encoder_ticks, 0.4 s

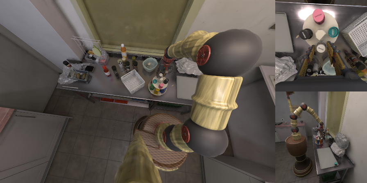R joints -14 7 34 98 0 40 0, 525 123 184, -1 0 -100, -23 97 0, 47. Torso joints 263. Base. Camera 31 209 927, 34 10 -93, 27 -96 0
1892,2132,2440,3164,2053,2504,2050,47,263,0,0,2048

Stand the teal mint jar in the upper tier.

1901,2104,2414,3166,2053,2556,2041,47,263,0,0,2048
